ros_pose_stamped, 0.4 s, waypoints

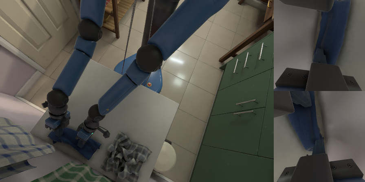R 770 -152 832, 67 7 -74, 74 0 67, 0. L 770 -30 816, 77 -11 -63, -64 0 -77, 0. Base. Camera 605 140 1521, -30 -6 -95, -45 89 8
right_pose: {position: {x: 0.7699, y: -0.1523, z: 0.8319}, orientation: {x: 0.652, y: 0.667, z: 0.277, w: 0.230}}
right_gripper: {position: 0.0000}
left_pose: {position: {x: 0.7700, y: -0.0302, z: 0.8160}, orientation: {x: -0.623, y: 0.655, z: -0.336, w: 0.267}}
left_gripper: {position: 0.0000}
base: {forward: 0.0000, left: 0.0000, turn_left: 0.000}

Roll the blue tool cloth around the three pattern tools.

right_pose: {position: {x: 0.7706, y: -0.1524, z: 0.8311}, orientation: {x: 0.652, y: 0.667, z: 0.277, w: 0.230}}
left_pose: {position: {x: 0.7685, y: -0.0303, z: 0.8150}, orientation: {x: -0.624, y: 0.656, z: -0.334, w: 0.264}}
base: {forward: 0.0006, left: 0.0003, turn_left: 0.000}
